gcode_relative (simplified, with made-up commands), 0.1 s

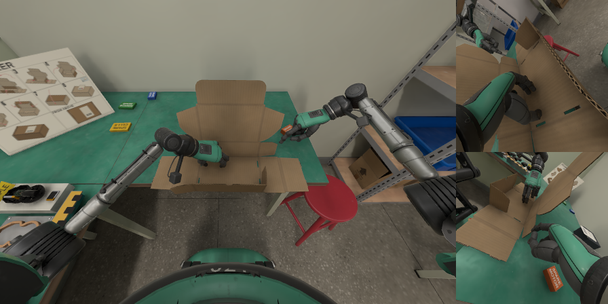R 520 -266 868, -9 14 -99, 6 99 13, 0, tips 33 78 94, 29 110 121, 5 40 64, -10 37 59, -22 37 54. L 446 56 820, 28 0 -96, -5 100 -2, 44, tips 15 -17 124, 24 -76 125, 6 -76 125, -10 -40 66, -22 -39 60. Base. Head 0 46. Camera 122 0 1308, 62 0 -79, 0 -100 0

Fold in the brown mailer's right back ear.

T1 G91 G1 X9.5 Y12.3 Z-3.0 A-0.4 B0.2 C0.0 S0.0
T2 G91 G1 X0.0 Y0.0 Z0.0 A0.0 B0.0 C0.0 S51.1
